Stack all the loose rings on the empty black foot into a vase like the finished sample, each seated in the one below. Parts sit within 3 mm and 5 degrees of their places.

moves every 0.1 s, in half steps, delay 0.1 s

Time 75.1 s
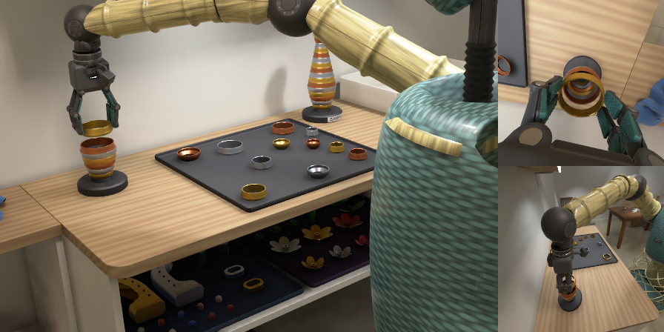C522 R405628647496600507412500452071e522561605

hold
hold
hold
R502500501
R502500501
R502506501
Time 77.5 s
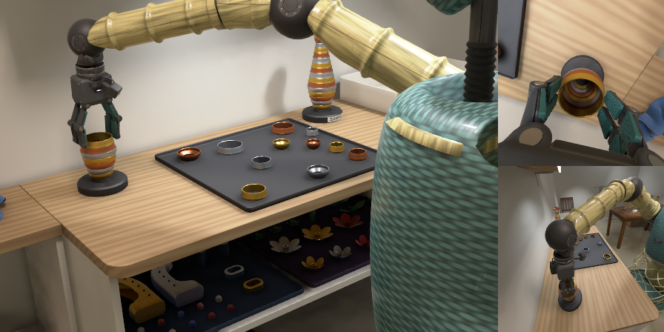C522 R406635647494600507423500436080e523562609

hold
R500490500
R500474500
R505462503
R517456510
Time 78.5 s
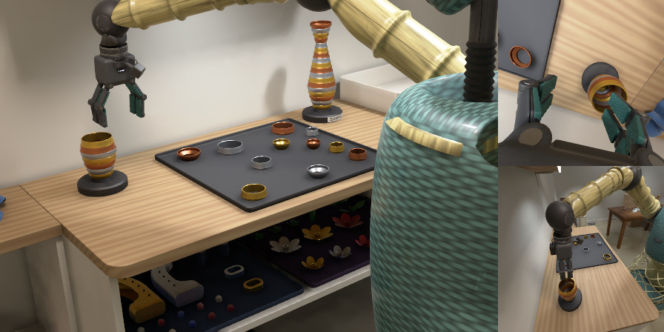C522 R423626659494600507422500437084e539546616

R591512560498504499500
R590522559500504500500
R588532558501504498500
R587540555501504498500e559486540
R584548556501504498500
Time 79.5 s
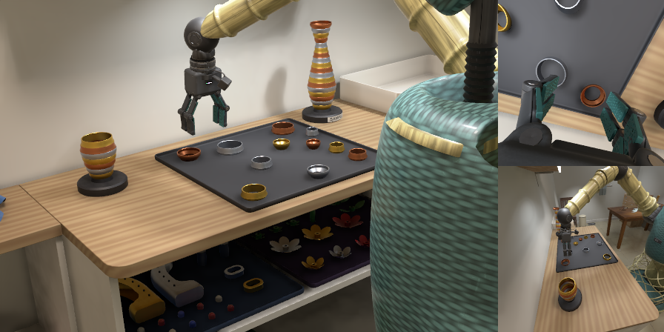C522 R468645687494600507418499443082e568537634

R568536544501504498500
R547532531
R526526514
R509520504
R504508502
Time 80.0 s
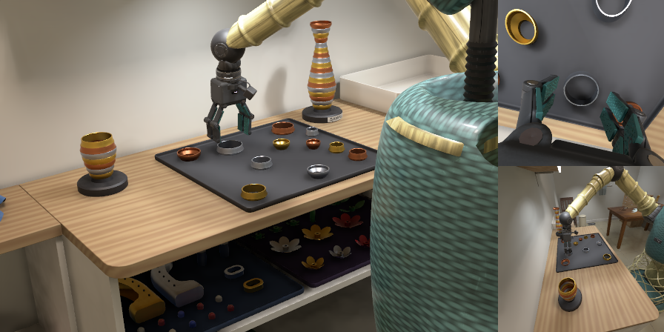C522 R481654696495600507417500444082e577539641

hold
R500498500
R496500498
R495504497
R495512497
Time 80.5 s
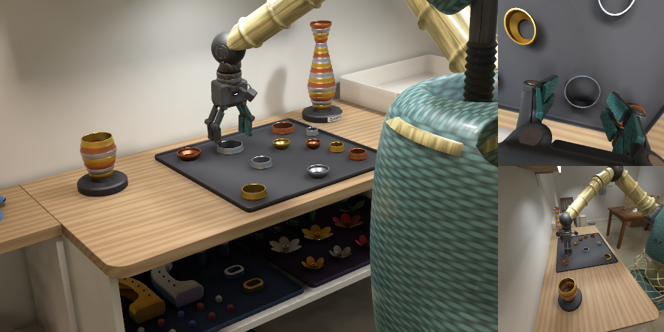C522 R481655696495600507417500444082e577539641

R496520498
R498526499
R498524499
R501514498
R501506498
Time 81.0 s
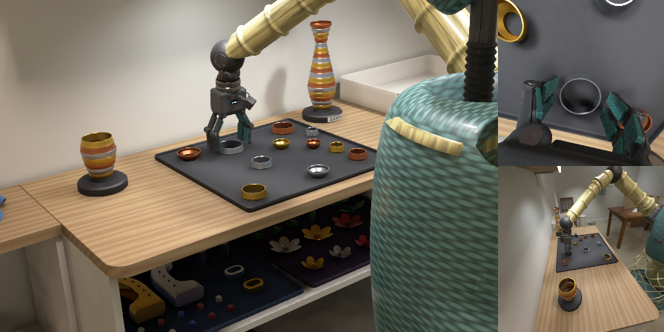C522 R480661696495600507417500444082e574541642

hold
R500500500
R500498500500500500481
R500498500
hold
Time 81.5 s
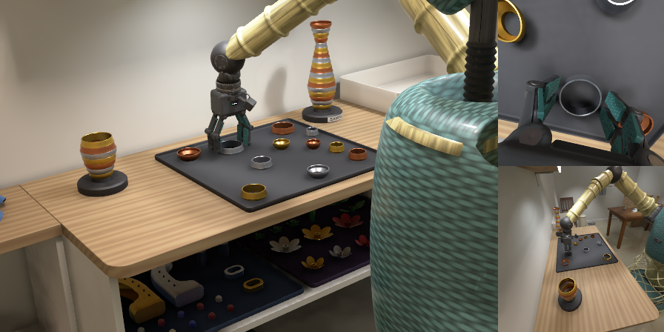C522 R481661696495600507417500444069e574542642

hold
R500498500
R500484500
R498466499
R494448495e515484491
R484440488
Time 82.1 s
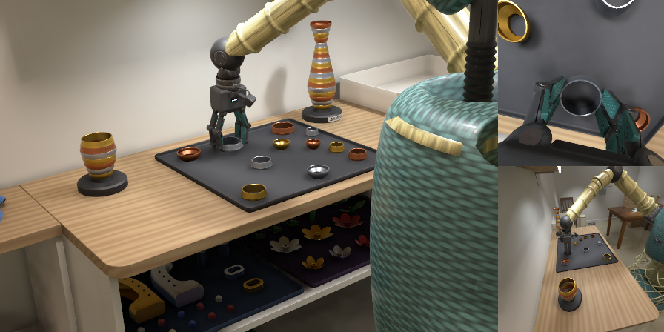C522 R480656696495600507417500444065e576539641

R460446473
R434458456500502500500
R421462446500504500500
R418460444
R420456445500504500500e448502465
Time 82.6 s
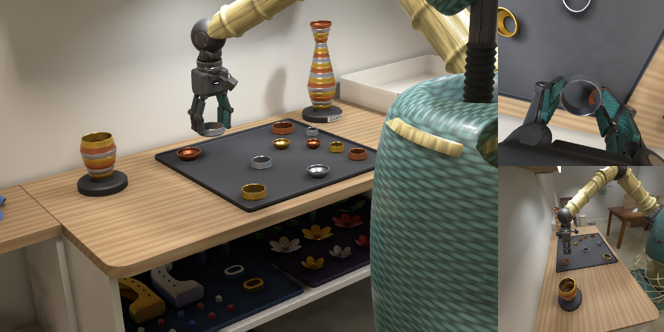C522 R466643686495600508416500446065e566537632

R417454446e449506468
R415454445500504500500
R414456443
R416458444500504500500
R416464444
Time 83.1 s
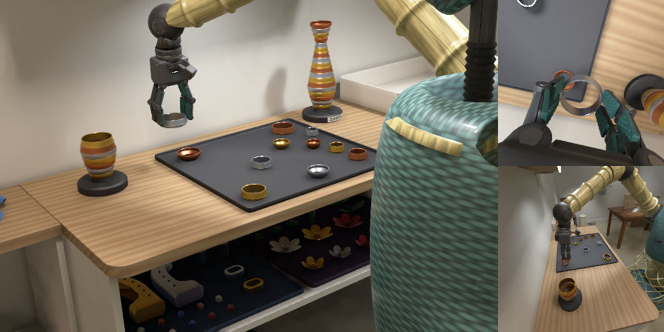C522 R445632673496600508415500448065e554538624

R414476443499504502500
R410486441e435540465
R409494440502502501500e433550464
R410500441502502501500
R421502448500502500500
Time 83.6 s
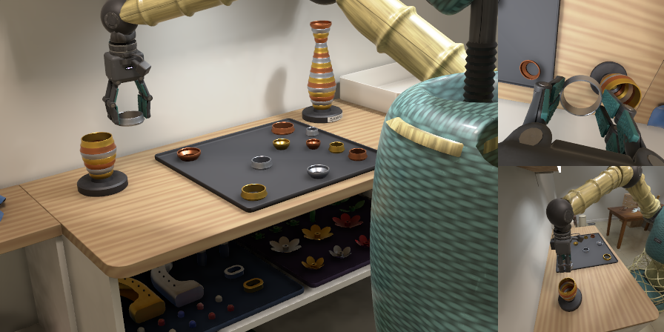C522 R419626656496600508413500451065e532551611

R434500456499502502500
R454500470
R473500481
R488500492
hold
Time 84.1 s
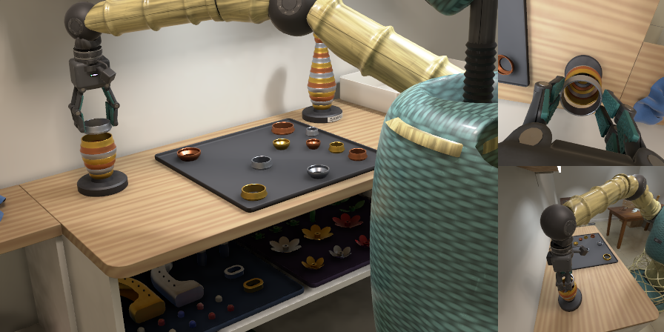C522 R405626647496600508412500452065e522560605

hold
hold
hold
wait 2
R504498502
hold
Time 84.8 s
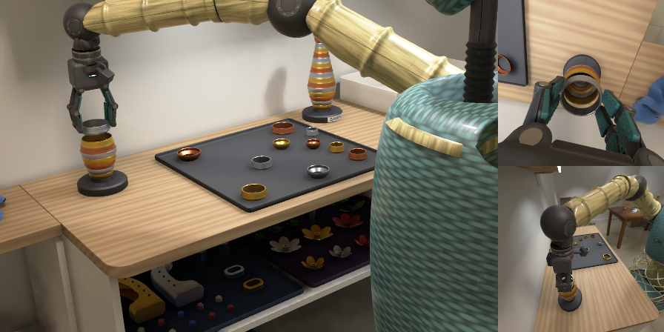C522 R405626647495600508412500452065e523560605

hold
hold
R497508497
R497516497
R498520499501498498500
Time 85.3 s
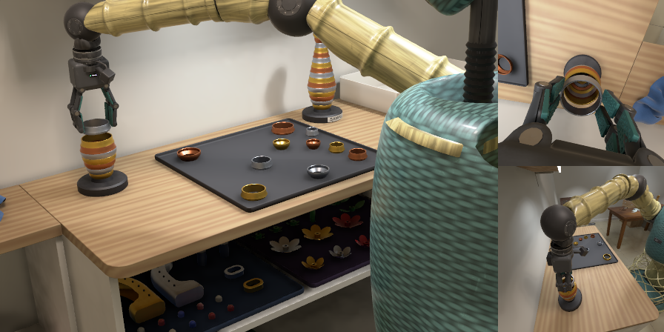C522 R406626647495600508412500452065e523560605

R500518500501494498500
R501512498500486500500
R501506498499480502500
R500504500500478500500
R500504500500480500500
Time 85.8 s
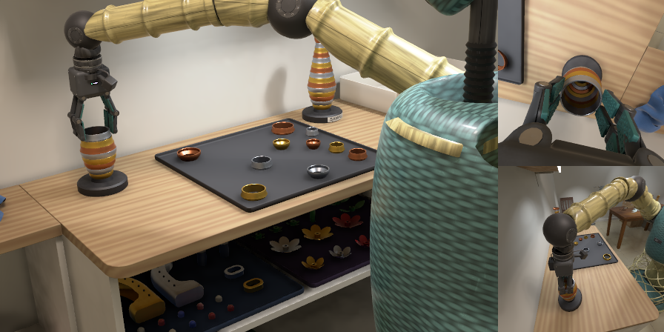C522 R405631647495600507418500442065e523561607

R498504499
R500502500
R500502500500498500500
R500502500
hold
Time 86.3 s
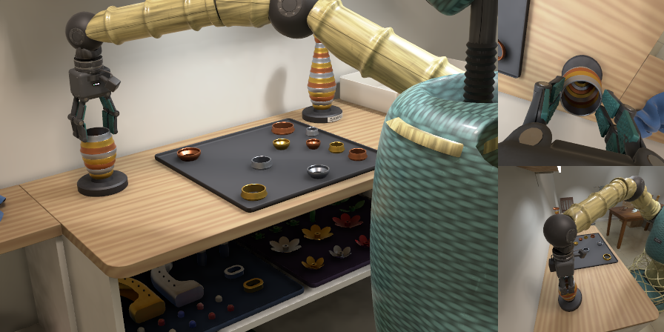C522 R405631647495600507423500436065e523561607

hold
R500502500500500500516
hold
hold
hold
R505494494
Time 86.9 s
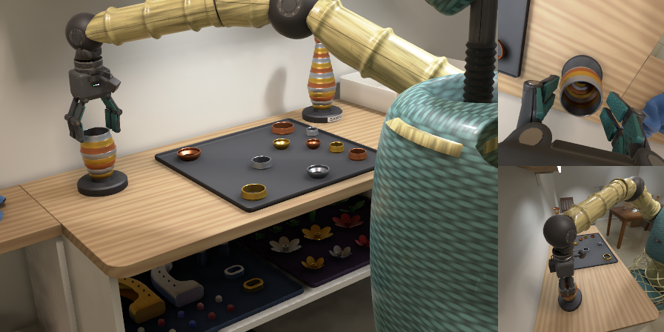C522 R405632647495600507423500436081e523561607

R514484484
R524476480
R537472482
R551478504e550444516
R566488537500502500500e559450534
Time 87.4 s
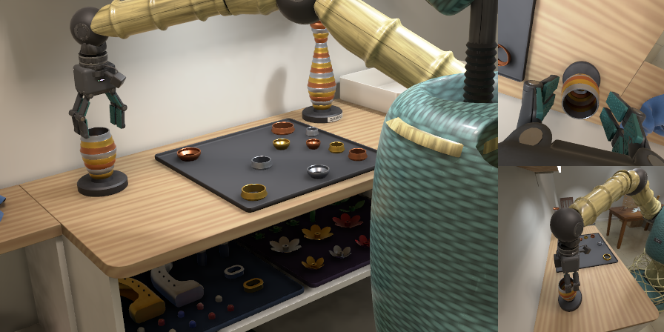C522 R411627643494600507423500436081e531549607

R577496562500502500497
R583500569498502499500
R584500567
R584506570500502500500
R584512572e563478545
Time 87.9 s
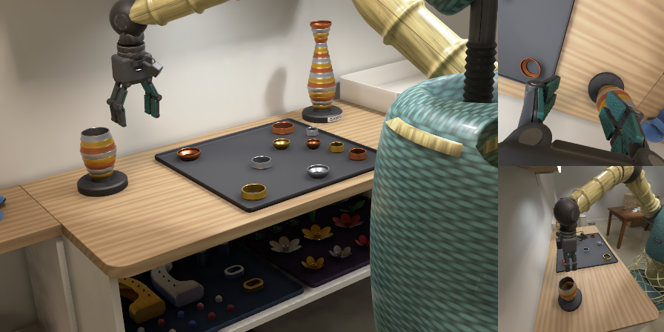C522 R433626659494600507422500437078e548538618

R584518572501502498500e562484546
R586520571499504497500
R584522570
R583524569500504500500
R577526567
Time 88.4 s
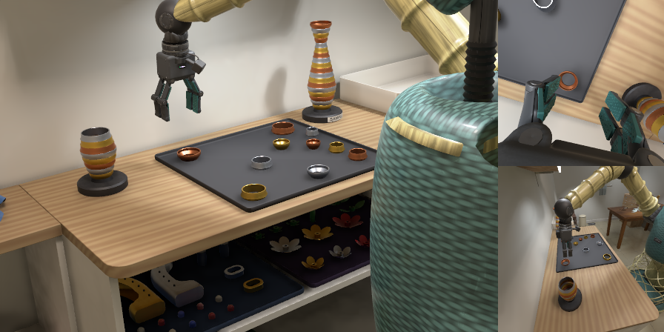C522 R454631677495600507421500439078e562535628

R582526566e555500539
R582526566501502498500e555504539
R581526568501504498500
R579526567500504500500
R581528568
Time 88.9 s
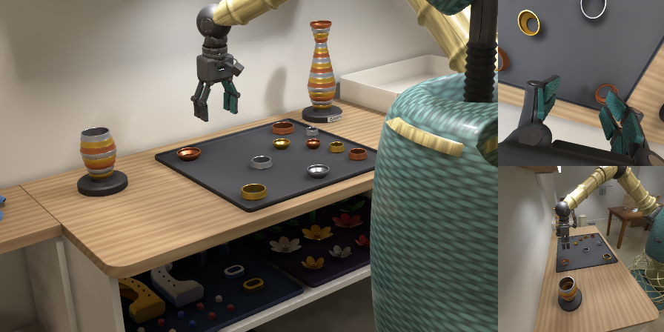C522 R478639697495600507419500441078e579536639

R581526568500502500500e554512536
R581526568e554514536
R582526566501502498500e551516532
R582524566501504498500
R581522568
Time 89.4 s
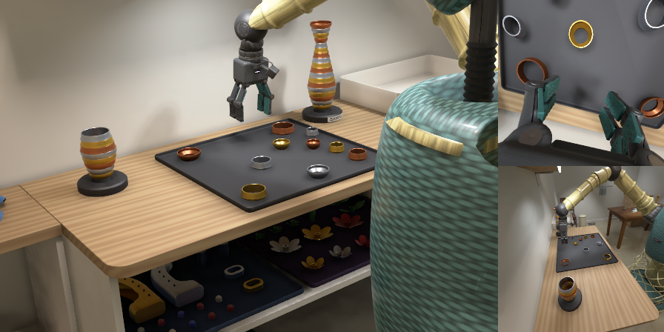C522 R500647715495600507418500443078e594540648

R576520564
R565522554
R546522539
R522522519e515514516
R506516505
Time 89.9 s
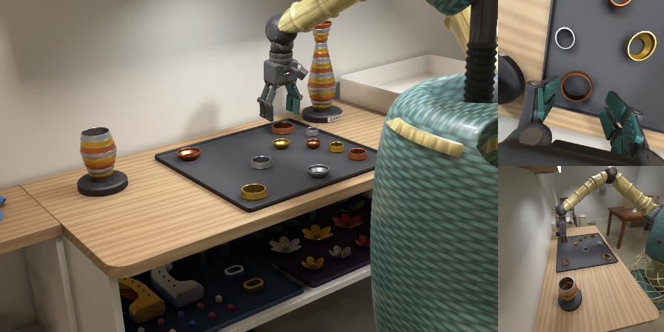C522 R517653729495600507417500444078e602544654

R504508502
R502500501502502501500
hold
R497498497500500500500
hold
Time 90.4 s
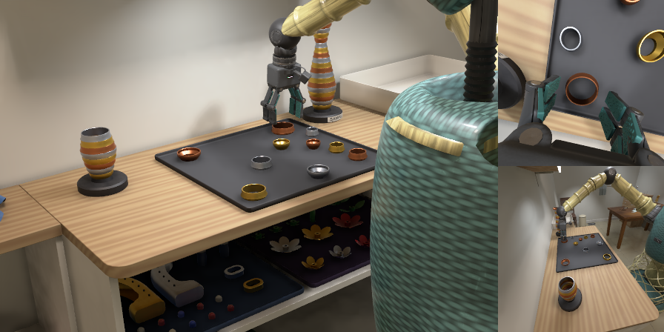C522 R518655730495600508417500444078e603544655

R498500499
R498508499
R496518498
R498526499
R501526498
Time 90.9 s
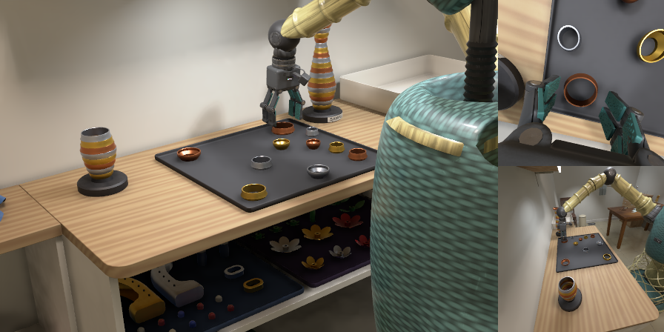C522 R517657730495600507417500444078e602545655

R501518498
R498508499
R498502499
hold
R501500498500500500479
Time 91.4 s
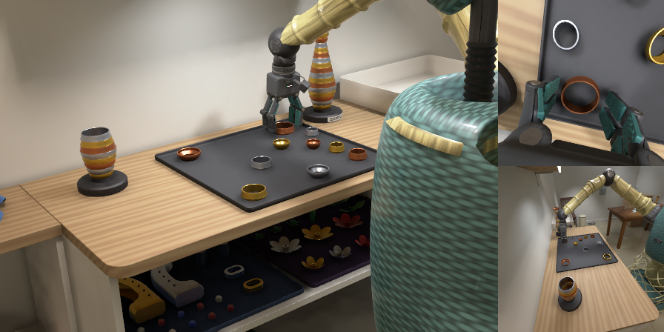C522 R517661730495600507417500444078e601547656

hold
hold
hold
R498498499
R498484499
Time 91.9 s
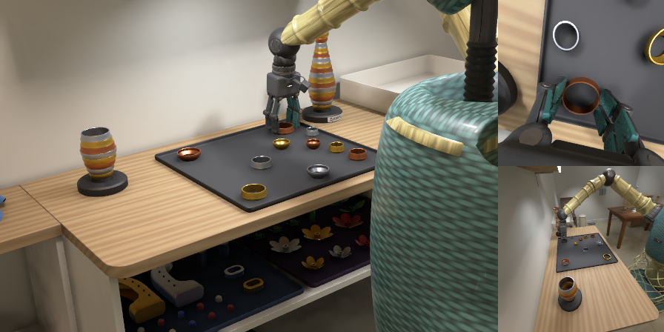C522 R517661730495600507417500444059e601547656

R498466499
R494448495
R484442486
R460452468e483480479
R437468451500502500500e464484477
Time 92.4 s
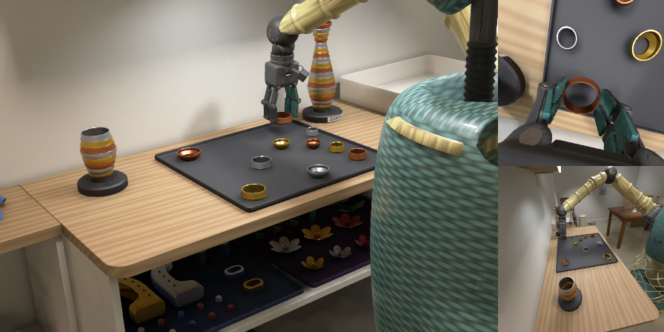C522 R515651728495600507417500444059e601543653

R421476442e450484475
R417474437501502498500e445484470
R416472435500502500500
R416472435
R413470436500502500500
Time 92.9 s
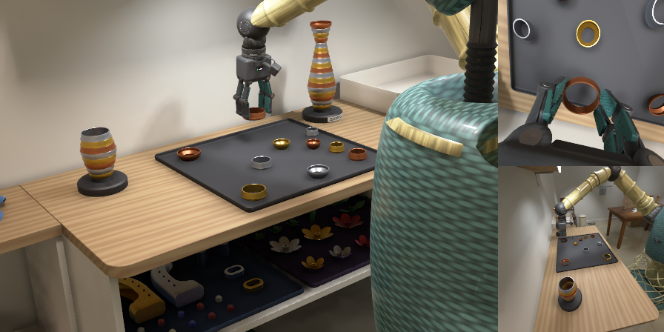C522 R493643712495600508416500446059e586537644

R413470436
R414470434500502500500e444496468
R416470435499502502500
R417470437
R415468436500502500500
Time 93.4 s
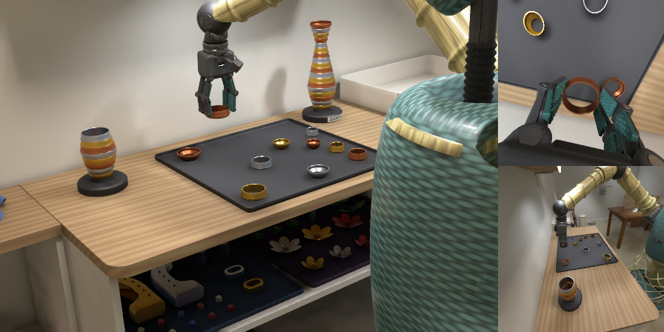C522 R472636696496600508415500447059e573536636

R416470435500504500500
R416472435
R415474436500502500500e443514467
R415474436500502500500
R415476436500502500500
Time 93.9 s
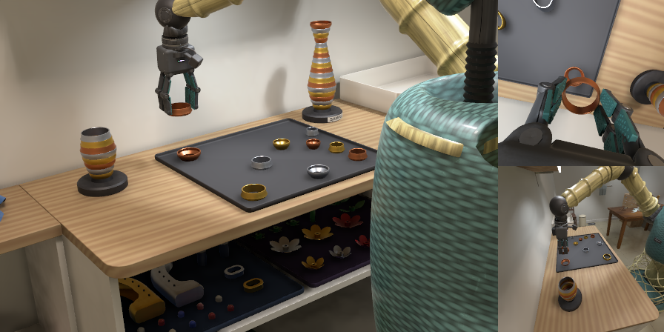C522 R449627679496600508414500449059e556538625

R414478434499502502500
R412484433499502502500
R413490436500502500500
R413496436500502500500
R415500436e434554463
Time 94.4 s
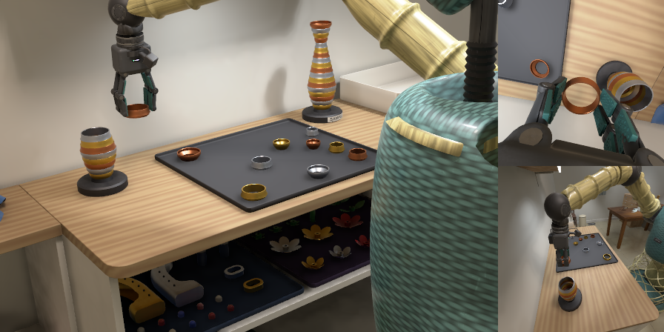C522 R423622660496600507413500451059e534548611

R423500442e441554466
R436502453501502503500e448550469
R454500466e464536477
R474500479
R488498492500500500500
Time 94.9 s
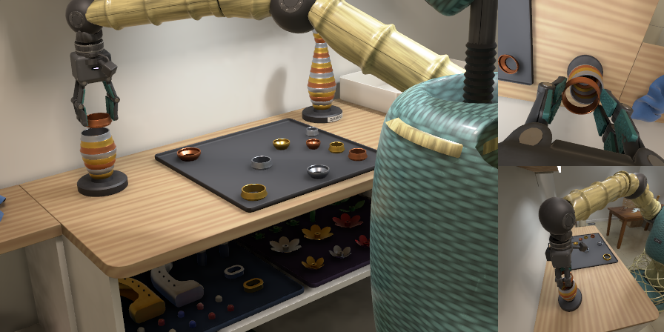C522 R406622647496600508412500452059e522560604

hold
hold
hold
R504506500
R504514500
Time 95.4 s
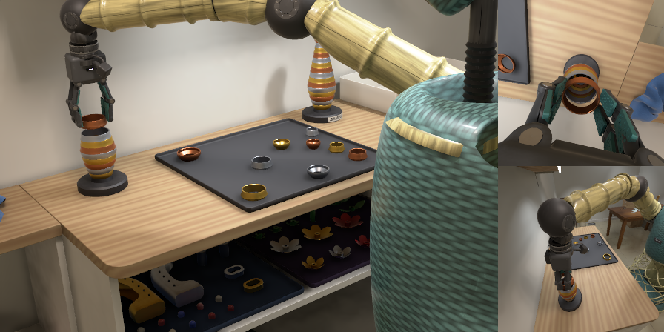C522 R405622646496600508412500452059e522560604

R503518499500496500500
R503518499500492500500
R502512501500486500500
R501506503500482500500
R502506501500480500500
